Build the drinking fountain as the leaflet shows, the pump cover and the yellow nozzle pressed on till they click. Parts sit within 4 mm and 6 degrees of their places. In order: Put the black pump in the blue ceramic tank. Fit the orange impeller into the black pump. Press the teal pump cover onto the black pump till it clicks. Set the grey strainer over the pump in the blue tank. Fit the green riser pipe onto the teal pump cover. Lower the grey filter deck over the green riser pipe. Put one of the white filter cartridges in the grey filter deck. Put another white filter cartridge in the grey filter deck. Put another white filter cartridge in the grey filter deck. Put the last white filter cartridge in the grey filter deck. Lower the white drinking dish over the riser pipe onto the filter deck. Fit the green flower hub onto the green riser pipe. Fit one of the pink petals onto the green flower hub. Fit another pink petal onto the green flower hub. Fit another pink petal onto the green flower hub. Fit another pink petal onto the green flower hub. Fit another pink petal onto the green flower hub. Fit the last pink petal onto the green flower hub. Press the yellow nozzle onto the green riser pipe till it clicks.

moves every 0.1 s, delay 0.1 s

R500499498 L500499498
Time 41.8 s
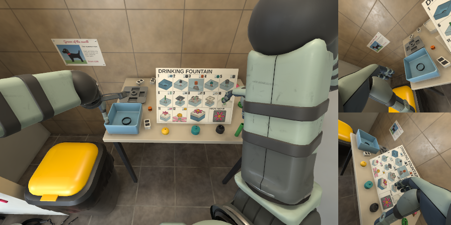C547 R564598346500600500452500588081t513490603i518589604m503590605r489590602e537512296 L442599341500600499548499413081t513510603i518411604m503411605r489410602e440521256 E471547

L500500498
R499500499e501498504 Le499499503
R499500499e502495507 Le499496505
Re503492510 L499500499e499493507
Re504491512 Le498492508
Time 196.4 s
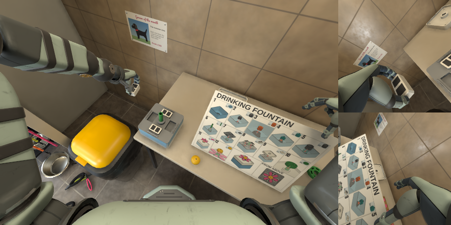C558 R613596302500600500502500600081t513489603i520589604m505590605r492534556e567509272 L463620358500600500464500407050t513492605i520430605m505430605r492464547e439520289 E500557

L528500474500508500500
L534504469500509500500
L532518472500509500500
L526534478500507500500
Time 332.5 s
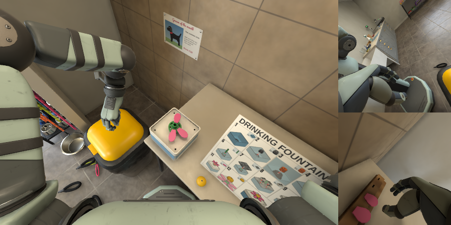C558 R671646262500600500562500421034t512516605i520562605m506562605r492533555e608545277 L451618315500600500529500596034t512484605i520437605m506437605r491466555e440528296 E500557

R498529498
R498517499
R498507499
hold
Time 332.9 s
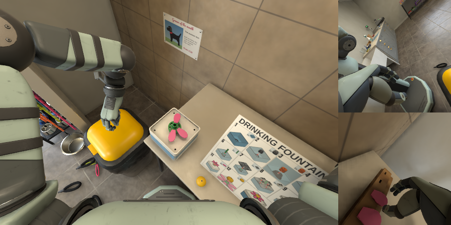C558 R672660261500600500560500420034t512516605i520562605m506562605r492533555e612557278 L451618315500600500529500596034t512484605i520437605m506437605r491466555e440528296 E500557

hold
hold
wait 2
R498498500
hold
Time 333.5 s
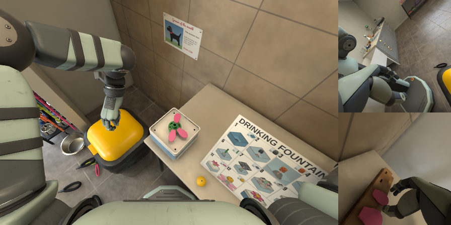C558 R672661261500600500560500420034t512516605i520562605m506562605r492533555e612557278 L451618315500600500529500596034t512484605i520437605m506437605r491466555e440528296 E500557

hold
hold
R499506496500500499500
R499512494
R500513495
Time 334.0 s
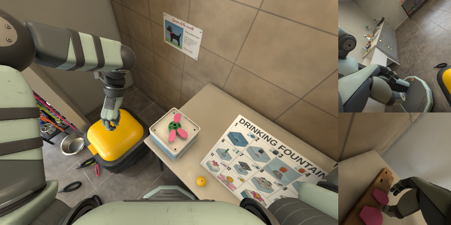C558 R672662261500600500561500420034t512516605i520562605m506562605r492533555e612558278 L451618315500600500529500596034t512484605i520437605m506437605r491466555e440528296 E500557

R500510498501499500500
R501506500
R501502502
R500500501
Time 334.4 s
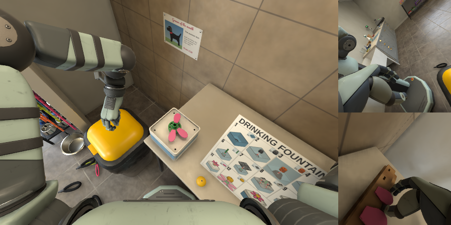C558 R672667260500600500561500421034t512516605i520562605m506562605r492533555e613562277 L451618315500600500529500596034t512484605i520437605m506437605r491466555e440528296 E500557

hold
hold
Rt501504500i500496500m500496500
Rt501506500i500495500m500495500
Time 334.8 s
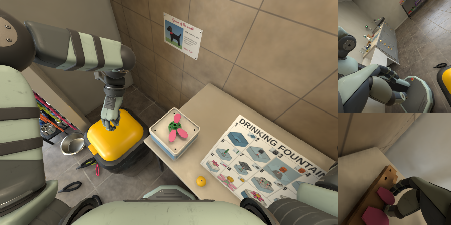C558 R672667261500600500561500421034t512516605i520562605m506562605r492533555e613563278 L451618315500600500529500596034t512484605i520437605m506437605r491466555e440528296 E500557

Ri500494500m500495500
Rt500505500i500495500m500495500
Rt500504499i500498499m500499499
Rt501508498i499496499m500498499r500501498
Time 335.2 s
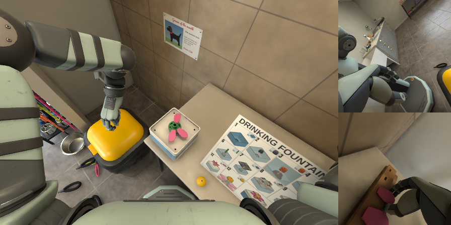C558 R672667261500600500561500421026t512520605i520558606m506557606r492533555e613563278 L451618315500600500529500596034t512484605i520437605m506437605r491466555e440528296 E500557

Rt501512496i499495498m500497498r500500497
Rt501511497
R499499499502500498500t501512497i499493498m499495498r500500498
R498498498506500494500t502511498r500500498
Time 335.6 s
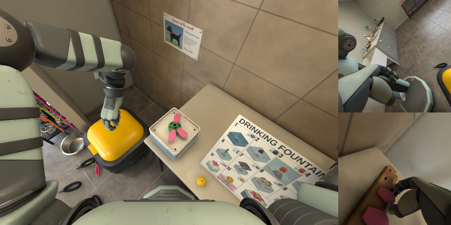C558 R672667261501600501561500421024t512521604i520559605m506557605r492534552e613563277 L451618315500600500529500596034t512484605i520437605m506437605r491466555e440528296 E500557

R498496497508500493500r500500498
R498495497508500493500
R498493498506501495500i499493499m500496499r500500498
R499491499
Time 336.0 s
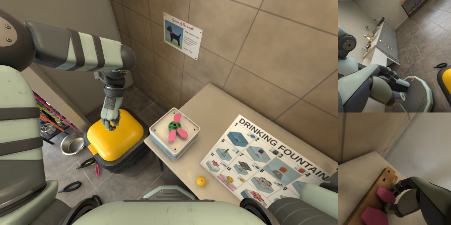C558 R672666260510599511561503421024t512521604i520558605m505557604r492534550e614559275 L451618315500600500529500596034t512484605i520437605m506437605r491466555e440528296 E500557

R499489500499500501500
R500488500496499503500r500501498e494495507
R498480503495497504500
R493467507494494504500
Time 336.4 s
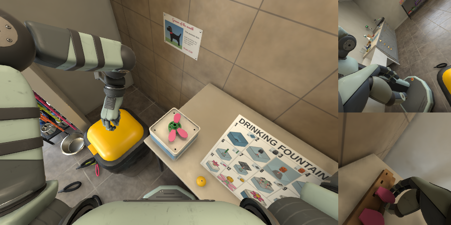C558 R672661261508599509562502421024t513521604i520559606m505557605r492534548e613555276 L451618315499600500529500596034t512484605i520437605m506437605r491466555e440528296 E500557

R487464512494490504500
R483472515495486504500t500511497r499501499
R480482517496483503500
R480488519497482501500
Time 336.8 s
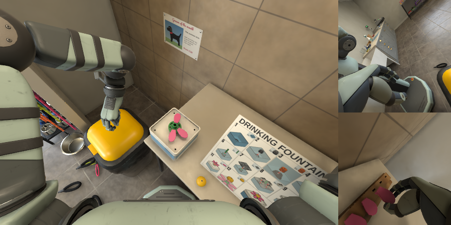C558 R667648267501600502574500433024t512521604i520559606m505557605r491535547e606544279 L451618315500600500529500596034t512484605i520437605m506437605r491466555e440528296 E500557

R480491519499482500500
R479492519500482500500
R478491519500481500500
R478491519500481500500
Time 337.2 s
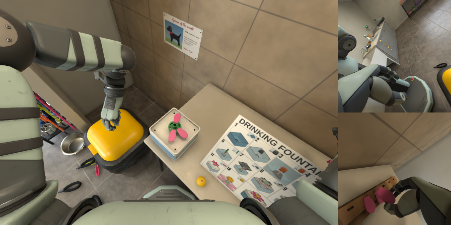C558 R658644276500600500590500456024t512521604i520558606m505557605r491536547e598538283 L451618315499600500529500596034t512484605i520437605m506437605r491466555e440528296 E500557

R478491519501482500500
R479492519501482500500
R479492519500482500500
R479491519500482500500
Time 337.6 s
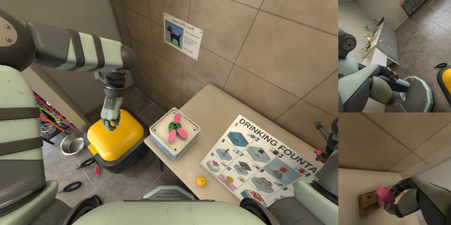C558 R649641285500600500599500484024t512521604i520558606m505557605r491536547e591532285 L451618315500600500529500596034t512484605i520437605m506437605r491466555e440528296 E500557

R479491519500482500500
R479491519500482500500
R478491519500482500500
R478491519500482500500
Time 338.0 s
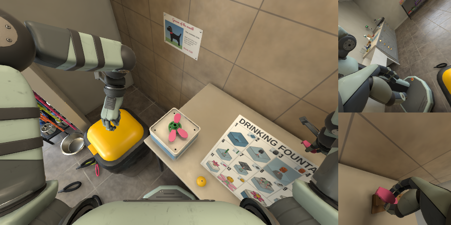C558 R640638294500600500599500511024t512521604i520558606m505557605r491536547e585527285 L451618315500600500529500596034t512484605i520437605m506437605r491466555e440528296 E500557

R479492519501482500500
R479492519501482500500
R479492518500482500500
R479491519500481500500
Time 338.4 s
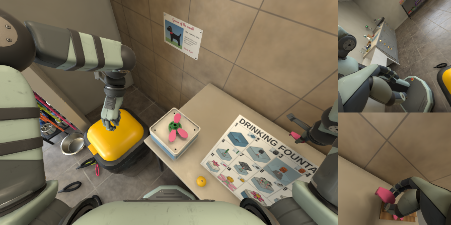C558 R631634303500600500592500538024t512521604i520558606m505557605r491536547e581523284 L451618315500600500529500596034t512484605i520437605m506437605r491466555e440528296 E500557

R479491519500482500500
R479491518500482500500
R479491518500482500500
R479491519501482501500
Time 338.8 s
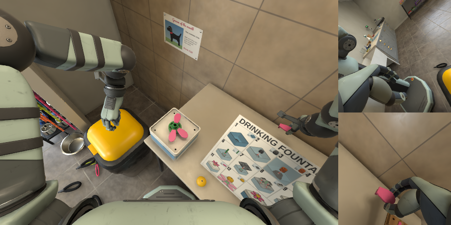C558 R622631312500600500578500563024t512521604i520558606m505557605r491536547e578519281 L451618315500600500529500596034t512484605i520437605m506437605r491466555e440528296 E500557

R478492520501482501500
R479492519500482500500
R479491518500482500500
R479491519500481500500
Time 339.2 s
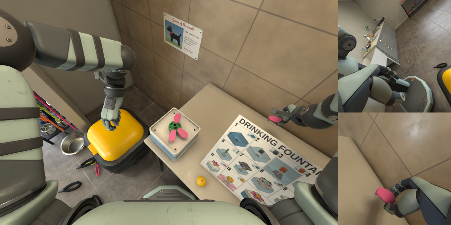C558 R613628321500600500558500582024t512521604i520558606m505557605r491536547e577517279 L451618315500600500529500596034t512484605i520437605m506437605r491466555e440528296 E500557

R479491518500481500500
R478491516501482500500
R482493512501486500500
R491497505
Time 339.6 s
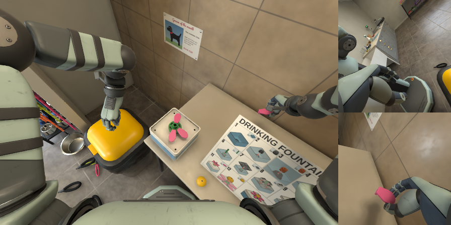C558 R604624329500600500533500594024t512521604i520558606m505557605r491536547e576515278 L451618315500600500529500596034t512484605i520437605m506437605r491466555e440528296 E500557

Rt502511498i499492498m501496500r500501500
hold
hold
hold
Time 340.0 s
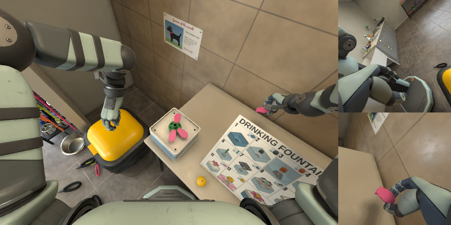C558 R603624330500600500530500595024t512521605i520558605m506557606r491536547e576515278 L451618315500600500529500596034t512484605i520437605m506437605r491466555e440528296 E500557

hold
R500500498
hold
hold
hold
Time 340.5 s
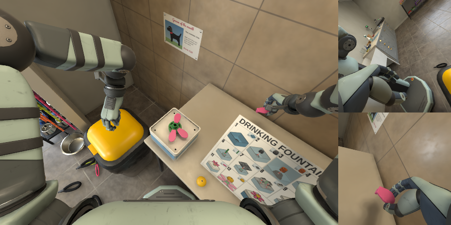C558 R603624330499600500530500595024t512521605i520558605m506557606r491537547e577515278 L451618315500600500529500596034t512484605i520437605m506437605r491466555e440528296 E500557

R489495503500492500500
R478492507500484500500
R474491507500482499500
R473491504500482499500
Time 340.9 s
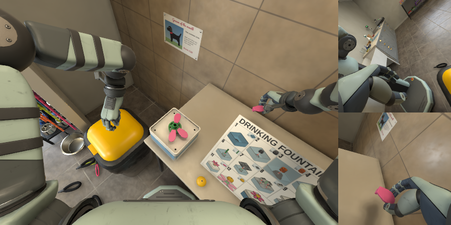C558 R597622332499600500515500599024t512521605i520558605m506557606r491537547e576515277 L451618315500600500529500596034t512484605i520437605m506437605r491466555e440528296 E500557

R471491501500481500500
R471491500500481500500
R471492499500482500500
R471492498500482500500
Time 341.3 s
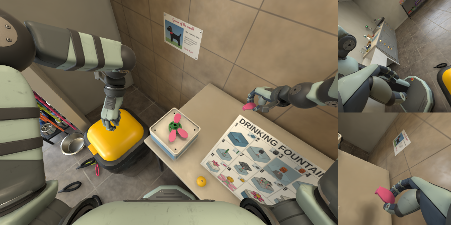C558 R585619333500600500487500599024t512521605i520558605m506557606r491537547e574513275 L451618315500600500529500596034t512484605i520437605m506437605r491466555e440528296 E500557

R471492497500482501500
R470491498500482501500
R471491498500482500500
R471491498501482500500
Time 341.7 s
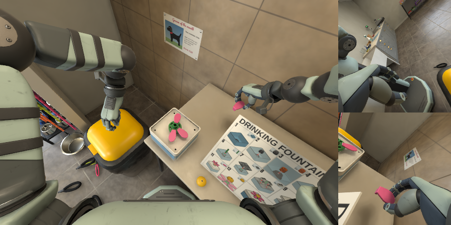C558 R572615333500600500460500592024t512521605i520558605m506557606r491537547e572511274 L451618315500600500529500596034t512484605i520437605m506437605r491466555e440528296 E500557

R471492498501482500500
R471492498500482500500
R471492498500482500500
R471492498500481500500
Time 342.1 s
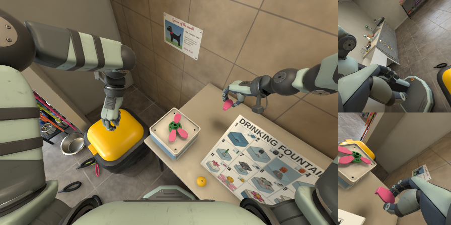C558 R560612333500600500436500577024t512521605i520558605m506557606r491537547e569510274 L451618315500600500529500596034t512484605i520437605m506437605r491466555e440528296 E500557

R471492498500481500500
R471492498500482500500
R471492498500482500500
R471491498500482500500
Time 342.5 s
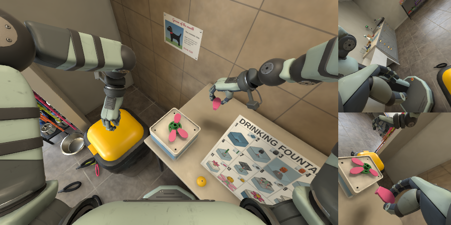C558 R547609333500600500417500556024t512521605i520558605m506557606r491537547e565510275 L451618315500600500529500596034t512484605i520437605m506437605r491466555e440528296 E500557

R471491498500482501500
R471492498500482501500
R471492498500482500500
R471492498500482500500
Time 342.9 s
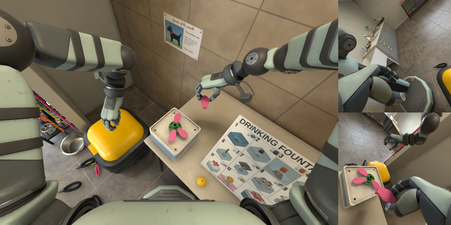C558 R534605333500600500405500531024t512521605i520558605m506557606r491537547e561511277 L451618315500600500529500596034t512484605i520437605m506437605r491466555e440528296 E500557

R471492498500482500500t502512497m499496498
R471492498500482500500
R471492498500482500500
R471492498500482501500
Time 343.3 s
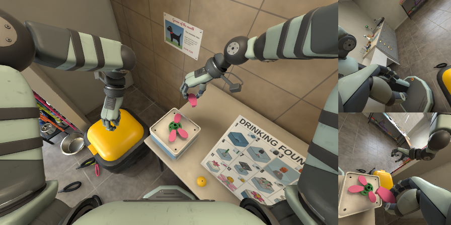C558 R521602333500600499400500503024t513521605i520558605m505556605r491537547e556513281 L452618315500600500529500596034t512484605i520437605m506437605r491466555e440528296 E500557

R472492498501482501500
R472493498501482500500
R472495498500482500500
R472501498500483500500
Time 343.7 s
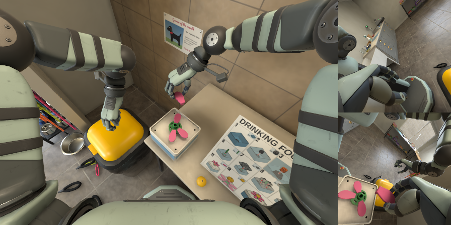C558 R509599333500600500403500475024t513521605i520558605m505556605r491537547e552517285 L452618315500600500529500596034t512484605i520437605m506437605r491466555e440528296 E500557

R475517498500485500500
R480532498500487501500
R488543498500492501500
R495549499500497500500
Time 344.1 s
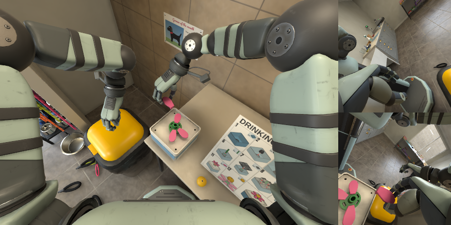C558 R499609332500600499411499455024t513521605i520558605m505556605r491537547e546526293 L452618315500600500529500596034t512484605i520437605m506437605r491466555e441528296 E500557

R499548499
R501544499501500500500
R501534498
R501524498
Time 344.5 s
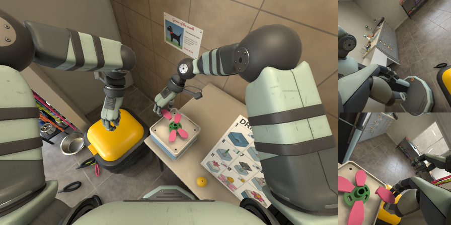C558 R498630332500600499412500453024t513521605i520558605m505556605r491537547e541537299 L452618315500600500529500596034t512484605i520437605m506437605r491466555e441528295 E500557

R501512499
R501503499
Rt500511497
hold
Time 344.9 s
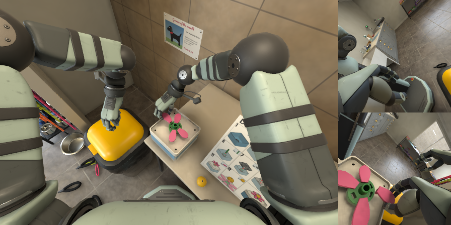C558 R498634332500600500412500453024t513521605i520558605m505556605r491537547e540541301 L452618315500600500529500596034t512484605i520437605m506437605r491466555e440528295 E500557

hold
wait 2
R501499499
hold
hold
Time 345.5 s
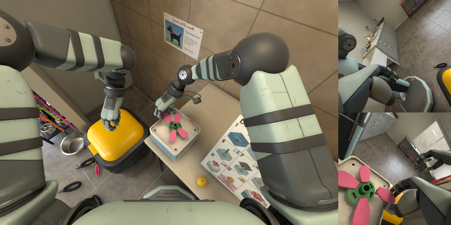C558 R498634332500600500412500453024t512521604i520558605m505556605r491537547e540541301 L452618315500600500529500596034t512484605i520437605m506437605r491466555e441528295 E500557

hold
R503501498501498502500
R505503497503496503500
R506504497503496504500
R505503497503496504500
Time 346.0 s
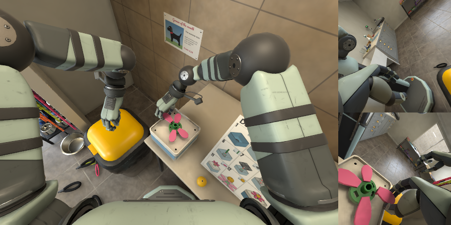C558 R499635332498600502413499451024t512521604i520558605m505556605r491537547e540541301 L452618315500600500529500596034t512484605i520437605m506437605r491466555e441528295 E500557

R503503498
R500502498
R499502498
R498502498
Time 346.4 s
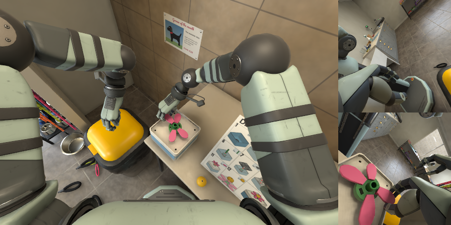C558 R500636332494600504415497448024t512521604i520558605m505556605r491537547e540542302 L452618315500600500529500596034t512484605i520437605m506437605r491466555e440528295 E500557

hold
R499501499
R500502499501500501500
R501501499503500503500
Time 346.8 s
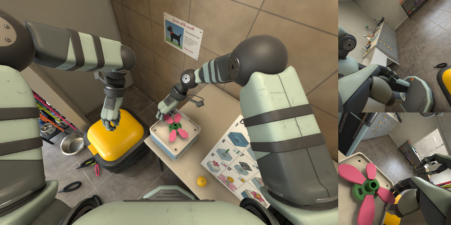C558 R500637332494600504415497448024t512521604i520558605m505556605r491537547e540543302 L452618315500600500529500596034t512484605i520437605m506437605r491466555e441528295 E500557

R501501499
R501502499
R500503499
R500503499499500499500
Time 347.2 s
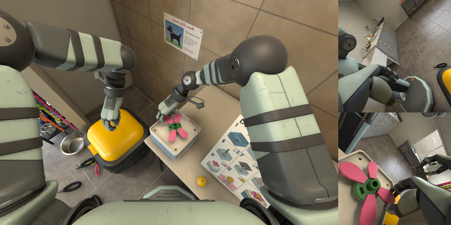C558 R500638332492599507415496448024t512521604i520558605m505557605r491537547e540543302 L452618315500600500529500596034t512484605i520437605m506437605r491466555e440528295 E500557

R500504499498500498500
R500503499497500497500
R500502499
R500501499499500499500
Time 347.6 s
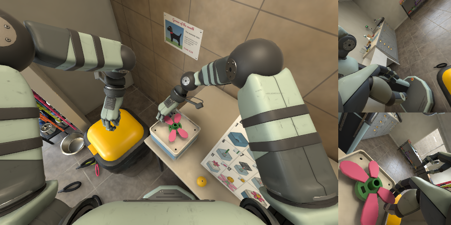C558 R500640332495600504415497448024t512521604i520558605m505557605r491537547e540545303 L452618315500600500529500596034t512484605i520437605m506437605r491466555e441528295 E500557

R500500498499500499500
R500499498499500499500
R500499499499500499500
R500500499499500499500
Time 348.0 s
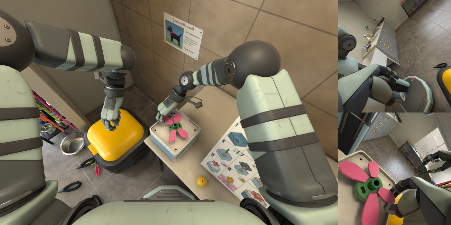C558 R500641332496600502415498448024t512521604i520558605m505557605r491537547e540546303 L452618315500600500529500596034t512484605i520437605m506437605r491466555e441528295 E500557

R501500499499500499500
R501499499499500499500
R500499499499500499500
R500500499499500499500t502512497
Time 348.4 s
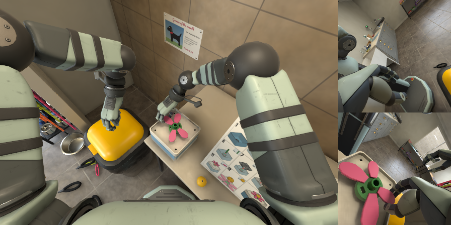C558 R500641332498600500415498448024t512521604i520558605m505557605r491537547e540547303 L452618315500600500529500596034t512484605i520437605m506437605r491466555e441528295 E500557

hold
R501500499499500499500
hold
hold
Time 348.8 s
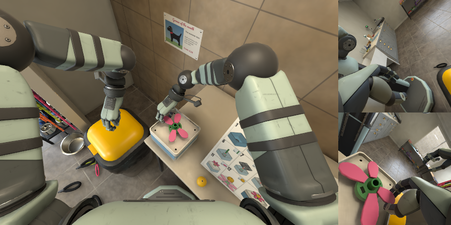C558 R500641332499600498415499448024t512521604i520558605m505557605r491537547e540547304 L452618315500600500529500596034t512484605i520437605m506437605r491466555e441528295 E500557

hold
Rt501506499i500496499m500498499
Rt499500500i500499500m500499500
Rt500499500i500501500m500501500
hold
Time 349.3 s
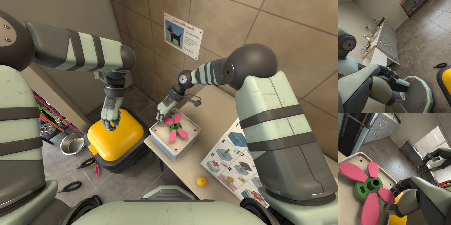C558 R500641332500600498415499448026t512520605i520559605m505557605r491537547e540548304 L452618315500600500529500596034t512484605i520437605m506437605r491466555e441528295 E500557

Rt500499500i500501500m500502500
Ri500502500
Rt500496500i500504500m500504500
Rt500497500
